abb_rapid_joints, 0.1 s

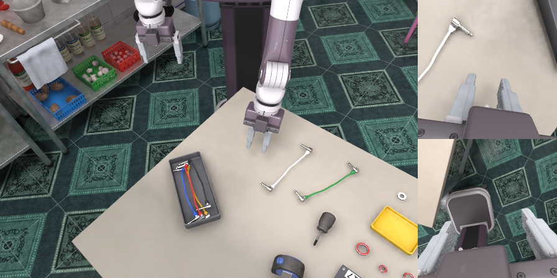R joints 5 8 45 100 0 28 -6, 386 -220 219, 0 0 -100, 0 -100 0, 94. L joints -10 55 37 53 17 20 -16, 587 77 81, 26 -15 -96, -19 -98 10, 33. Torso joints 817. Camera 1136 94 832, -59 -17 -79, -15 98 -9
T_ROB_R: MoveAbsJ [5.5,7.7,44.8,99.6,0.1,27.9,-5.6], vmax, fine, tool0;
T_ROB_R: g_MoveTo 94.0;
T_ROB_L: MoveAbsJ [-9.6,54.7,36.6,52.8,16.7,20.4,-15.7], vmax, fine, tool0;
T_ROB_L: g_MoveTo 33.3;
Set_torso [817.0];

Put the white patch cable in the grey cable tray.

T_ROB_R: MoveAbsJ [5.4,7.7,44.8,99.6,0.0,27.9,-5.4], vmax, fine, tool0;
T_ROB_L: MoveAbsJ [-6.0,55.2,35.6,53.1,10.7,25.1,-21.9], vmax, fine, tool0;
T_ROB_L: g_MoveTo 37.3;
